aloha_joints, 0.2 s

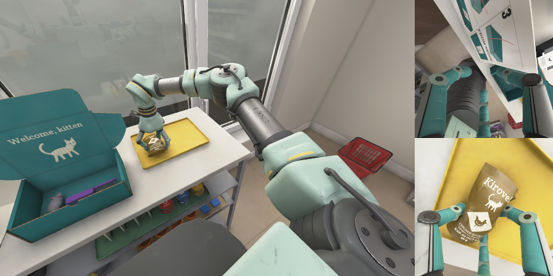R joints 101 23 -109 70 -104 95 -73, 608 -164 840, 0 -1 -100, -3 -100 1, 57, tips 0 -42 146, 25 14 144, -33 19 145. L joints 143 42 -128 77 -98 124 -21, 491 349 1112, 0 0 -100, 100 -6 0, 52, tips 0 34 147, 30 -17 147, -30 -17 147. Torso joints 243. Base. Camera 95 -49 1287, 61 -45 -65, -59 -81 0
[2.489, 0.730, -2.234, 1.346, -1.716, 2.167, -0.372, 0.37, 0.000, 0.034, 0.147, 0.030, -0.017, 0.147, -0.030, -0.017, 0.147, 1.758, 0.399, -1.911, 1.216, -1.822, 1.659, -1.274, 0.40, 0.000, -0.042, 0.146, 0.025, 0.014, 0.144, -0.033, 0.019, 0.145, 0.243, 0.000, 0.000, 0.000]

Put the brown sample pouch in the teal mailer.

[2.492, 0.732, -2.234, 1.349, -1.717, 2.167, -0.371, 0.37, 0.000, 0.034, 0.147, 0.030, -0.017, 0.147, -0.030, -0.017, 0.147, 1.826, 0.396, -1.914, 1.213, -1.801, 1.720, -1.309, 0.24, 0.000, -0.032, 0.145, 0.015, 0.008, 0.142, -0.021, 0.012, 0.143, 0.243, 0.000, 0.000, 0.000]
